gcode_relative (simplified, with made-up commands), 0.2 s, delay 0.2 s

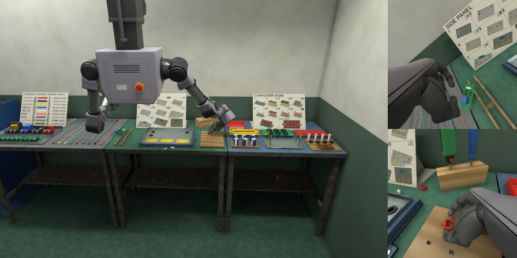R 523 -396 812, -12 60 -79, 99 4 -11, 19, tips 15 23 124, 23 70 125, 5 44 74, -11 40 66, -27 37 59. L 460 310 1007, 0 0 -100, -100 0 0, 9, tips 15 -30 108, 22 -63 110, 5 -44 74, -11 -40 66, -27 -38 59. Base. Camera -1226 -389 1599, 91 6 -40, 6 -100 -1

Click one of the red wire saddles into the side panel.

T1 G91 G1 X0.0 Y0.0 Z0.0 A0.0 B0.0 C0.0 S16.6
T1 M100 (thumb) -0.1 3.1 0.0
T1 M100 (index) -0.3 -2.6 0.0
T2 G91 G1 X0.0 Y0.0 Z0.0 A0.0 B0.0 C0.0 S8.7
